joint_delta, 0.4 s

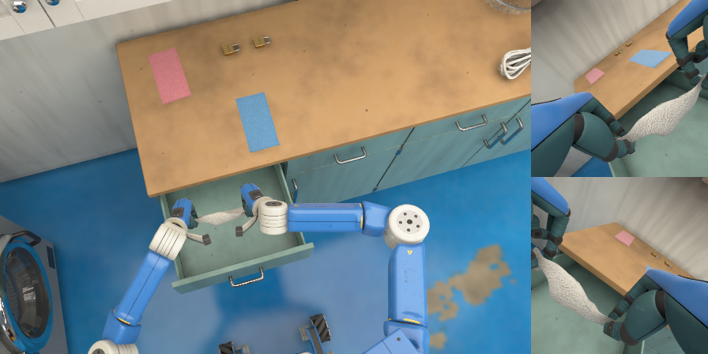R joints 73 44 -70 103 48 -70 83, 608 -9 928, -1 17 -98, 100 0 0, 1, tips 15 28 124, 18 44 123, 7 44 68. L joints 42 45 -30 105 47 -77 43, 616 144 928, -2 -17 -99, -99 13 0, 1, tips 16 -33 125, 18 -53 126, 6 -45 63. Torso joints 578. Base. Camera 196 52 2302, 33 -10 -94, -28 -96 0

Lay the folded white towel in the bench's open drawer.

R432485470434440598455499t500503500i500499500m500500500 L462443451439407568524499t500485496i502514495m500500500 B500500500
